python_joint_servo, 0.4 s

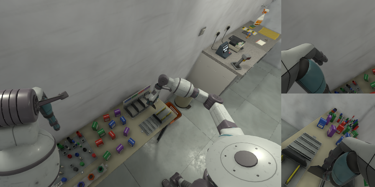R joints 74 49 -51 92 97 -82 -60, 690 -239 117, -1 -4 -100, -5 100 -4, 2, tips 22 46 153, 34 68 155, 9 69 154. L joints 118 52 -38 88 69 -115 23, 681 423 685, 0 0 -100, -100 0 0, 119, tips 21 14 152, 30 -130 154, 6 -130 154. Torso joints 492. Base. Camera 280 344 1197, 41 -42 -81, -63 -77 8
right.servo_j([1.297, 0.862, -0.895, 1.612, 1.697, -1.425, -1.041])
right.gripper.move(0.002)
right.move_thumb(0.022, 0.046, 0.153)
right.move_index(0.034, 0.068, 0.155)
right.move_middle(0.009, 0.069, 0.154)
left.servo_j([2.063, 0.904, -0.666, 1.539, 1.205, -2.008, 0.408])
left.gripper.move(0.119)
left.move_thumb(0.021, 0.014, 0.152)
left.move_index(0.030, -0.130, 0.154)
left.move_middle(0.006, -0.130, 0.154)
torso.move(0.492)
base.move(0.000, 0.000, 0.000)

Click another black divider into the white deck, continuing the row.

right.servo_j([1.377, 0.751, -0.890, 1.294, 1.700, -1.480, -1.228])
right.gripper.move(0.000)
right.move_thumb(0.024, 0.070, 0.143)
right.move_index(0.031, 0.056, 0.150)
right.move_middle(0.008, 0.057, 0.148)
left.servo_j([2.064, 0.904, -0.666, 1.538, 1.206, -2.008, 0.408])
